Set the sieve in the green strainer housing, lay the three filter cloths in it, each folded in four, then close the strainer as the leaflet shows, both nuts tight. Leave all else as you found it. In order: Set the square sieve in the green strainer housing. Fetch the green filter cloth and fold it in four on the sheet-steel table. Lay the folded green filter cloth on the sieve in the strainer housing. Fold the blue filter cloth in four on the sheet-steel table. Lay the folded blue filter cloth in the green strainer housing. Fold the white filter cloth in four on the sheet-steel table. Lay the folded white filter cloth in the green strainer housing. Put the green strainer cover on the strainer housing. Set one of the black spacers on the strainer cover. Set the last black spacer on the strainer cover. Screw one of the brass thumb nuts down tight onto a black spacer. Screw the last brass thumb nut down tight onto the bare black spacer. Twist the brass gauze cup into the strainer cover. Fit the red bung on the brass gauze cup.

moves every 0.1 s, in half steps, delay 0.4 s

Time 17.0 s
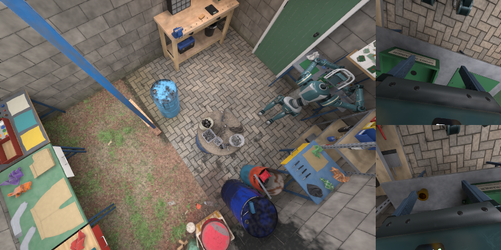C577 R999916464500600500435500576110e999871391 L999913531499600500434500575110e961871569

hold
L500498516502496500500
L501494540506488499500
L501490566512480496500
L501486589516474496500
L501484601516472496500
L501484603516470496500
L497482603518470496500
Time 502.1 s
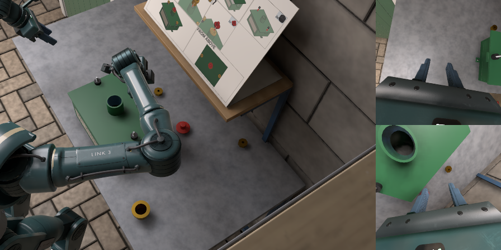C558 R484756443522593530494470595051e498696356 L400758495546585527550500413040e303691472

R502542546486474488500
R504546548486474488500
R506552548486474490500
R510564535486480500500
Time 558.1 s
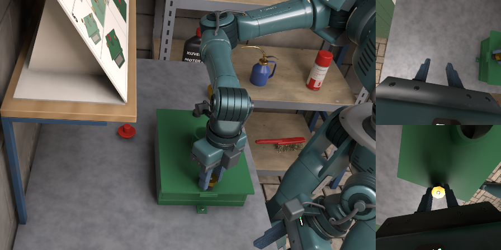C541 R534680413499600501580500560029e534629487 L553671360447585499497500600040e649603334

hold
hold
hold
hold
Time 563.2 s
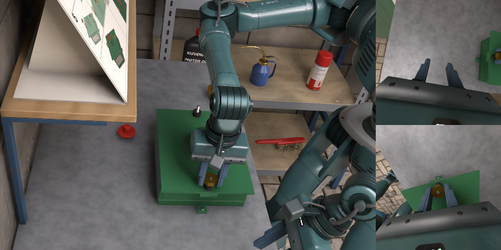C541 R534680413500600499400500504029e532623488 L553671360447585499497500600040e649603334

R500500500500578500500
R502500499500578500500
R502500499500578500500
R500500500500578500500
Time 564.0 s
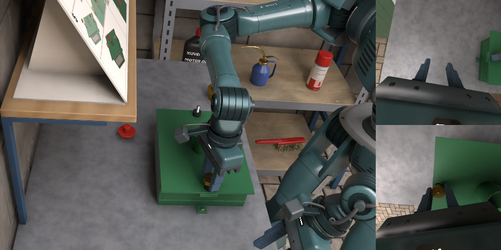C541 R534680413499600500468499595029e533626487 L553671360447585499497500600040e649603334

R500500500500578500500
R500500500500576500500
R500500500500578500500
R500500500500560500500
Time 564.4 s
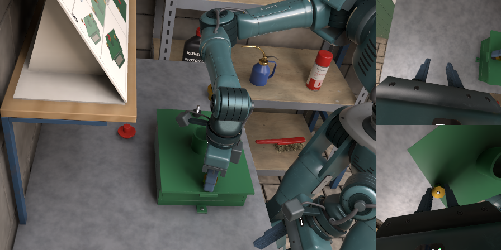C541 R534680413499600501527500596029e533628487 L553671360447585499497500600040e649603334

R500500500500528500500
hold
hold
R500500500500500500516
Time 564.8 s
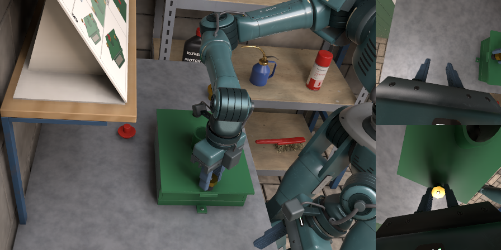C541 R534680413499600501576500565029e534630486 L553671360447585499497500600040e649603334

hold
hold
hold
hold
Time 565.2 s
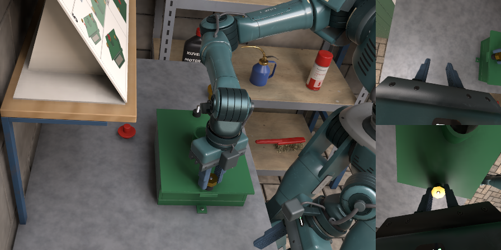C541 R534680413499600501584500555029e534631486 L553671360447585499497500600040e649603334

hold
R500500500500474500500
R500500500500426500500
R498500501500394500500
R500500500500384500500
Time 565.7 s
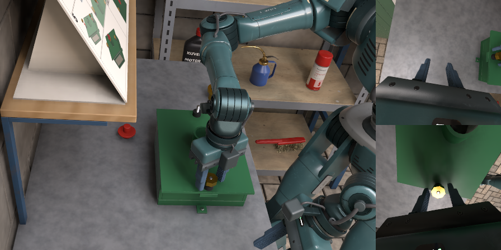C541 R534680412499600501584500555045e534631486 L553671360447585499497500600040e649603334

R500500500500382500500
R499500498498382501500
R500498500498382501500
R500498500500382500500
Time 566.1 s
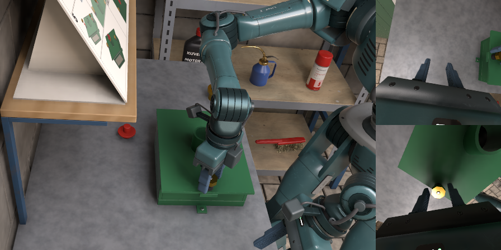C541 R534680413499600501549500587045e534629487 L553671360447585499497500600040e649603334

R500500500501384502500
R500502500501384502500
R500500500500382500500
R500500500500382500500
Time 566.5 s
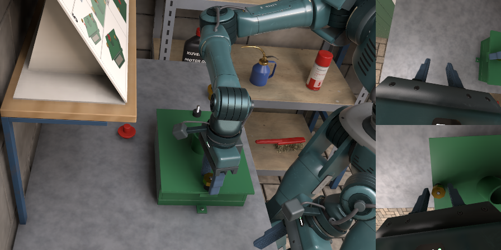C541 R534680412499600499462500592045e533626488 L553671360447585499497500600040e649603334

R500500500500384500500
R502500499500384500500
R500500500500410500500
R500500500500456500500
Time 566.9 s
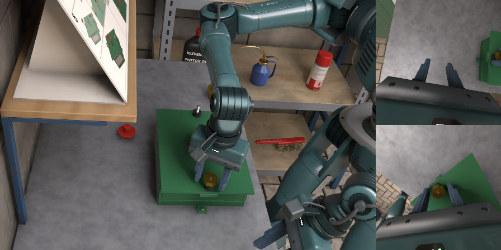C541 R534680412499600499408500539045e532624488 L553671360447585499497500600040e649603334

hold
hold
hold
hold
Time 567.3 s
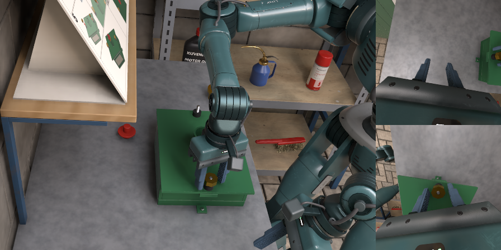C541 R534680412500600499414500449045e532622488 L553671360447585499497500600040e649603334

R500500500500500500495
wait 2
R500500500500500500495
hold
R500500500500500500495
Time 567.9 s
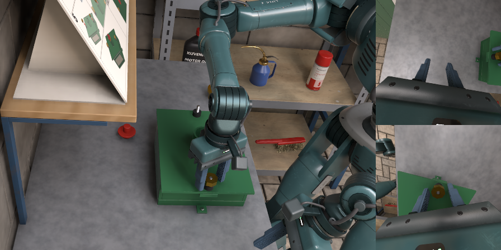C541 R534680412501600499416500445045e532622488 L553671360447585499497500600040e649603334

hold
R500500500500500500495
hold
R500500500500500500495
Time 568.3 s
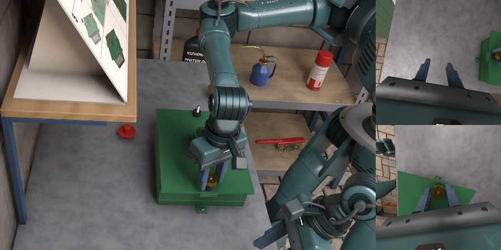C541 R534680412501600499416500445035e532622488 L553671360447585499497500600040e649603334

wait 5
R500500500500518500500
R500500500500550500500
R500500500500570500500
R500500500500576500500
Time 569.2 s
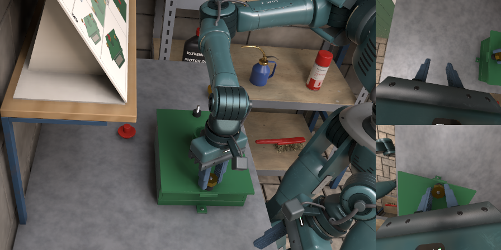C541 R534680412501600499416500445029e532622488 L553671360447585499497500600040e649603334

R500500500500578500500
R500500500500578500500
R500500500500578500500
R500500500500578500500
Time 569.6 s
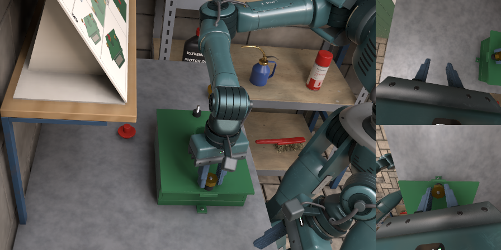C541 R534680412500600499403500475029e532623488 L553671360447585499497500600040e649603334

R500500500500578500500
R500500500500578500500
R500500500500578500500
R500500500500578500500
